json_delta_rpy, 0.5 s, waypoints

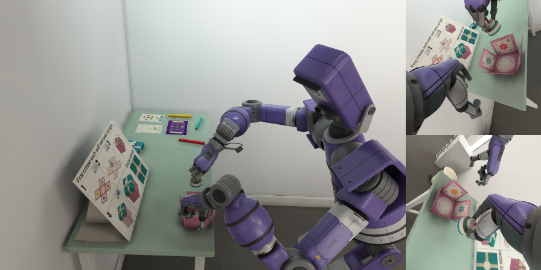R 548 -84 958, 41 -19 -89, 42 91 0, 15, tips 15 25 124, 15 67 126, 7 44 67, -10 41 59. L 559 130 940, 15 14 -98, -68 73 0, 37, tips 15 -11 112, 15 -82 113, 6 -44 74, -10 -40 66. Base. Camera 563 798 1653, -3 -87 -50, -100 1 5

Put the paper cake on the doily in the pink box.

{"right": {"position": {"x": -8.6, "y": 82.8, "z": -19.3}, "rotation": {"roll": 0.3, "pitch": 0.3, "yaw": 4.7}, "grip": 0.00, "thumb": {"thumb_x": 0.2, "thumb_y": 6.9, "thumb_z": -1.4}, "index": {"index_x": 1.0, "index_y": -6.3, "index_z": -1.4}, "middle": {"middle_x": -0.1, "middle_y": 0.0, "middle_z": -0.1}, "ring": {"ring_x": 0.0, "ring_y": 0.0, "ring_z": -0.1}}, "left": {"position": {"x": 0.0, "y": 0.1, "z": -0.2}, "grip": 0.39, "thumb": {"thumb_x": 0.0, "thumb_y": 0.2, "thumb_z": 0.0}, "middle": {"middle_x": 0.0, "middle_y": 0.0, "middle_z": 0.1}, "ring": {"ring_x": 0.0, "ring_y": 0.0, "ring_z": 0.1}}}
